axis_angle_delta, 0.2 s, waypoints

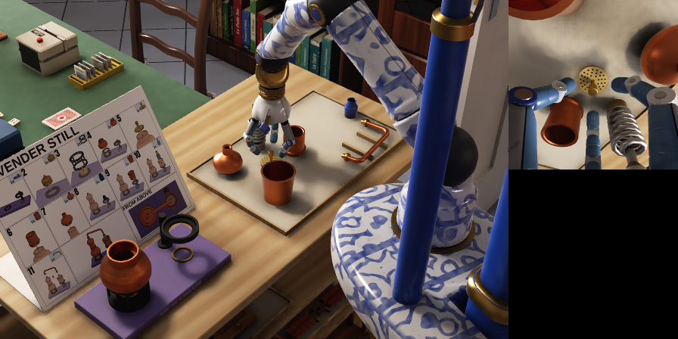R 541 86 58, 0 0 -100, 93 36 0, 51, tips 0 -33 146, 29 17 146, -29 16 146. Base. Camera -781 841 1221, 68 -37 -63, -48 -88 0

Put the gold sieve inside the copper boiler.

position: 0.0 0.0 -0.9; rotation: -0.30 -0.90 -0.31 0.1; gripper: 3.1; thumb: 0.0 1.1 0.0; index: -1.0 -0.6 0.0; middle: 1.0 -0.5 0.0
base: 0.0 0.0 0.0
